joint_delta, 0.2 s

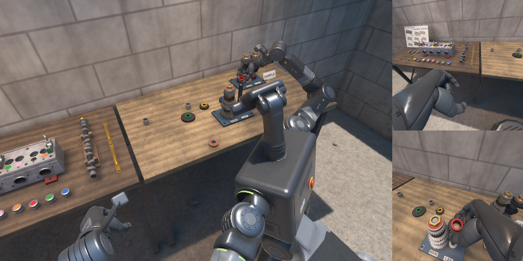R joints 130 101 -74 114 -86 85 -125, 409 -458 219, 26 43 -87, 86 -52 0, 23, tips 15 20 124, 15 71 125, 6 45 63, -10 43 56, -22 41 51. L joints 125 100 -63 107 119 -93 29, 348 414 255, 0 -50 -87, -100 0 0, 26, tips 15 -18 125, 15 -75 125, 7 -43 74, -10 -40 66, -22 -39 59. Torso joints 134. Base. Camera -14 538 842, 44 -60 -67, -83 -55 -5

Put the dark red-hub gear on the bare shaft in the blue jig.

R500522472521494471498485t502521495i503480494m500500501r500500500l501500500 L502498504498501496502499t500500500i500501500m500500500r500500500l500500499 T498 B500500500
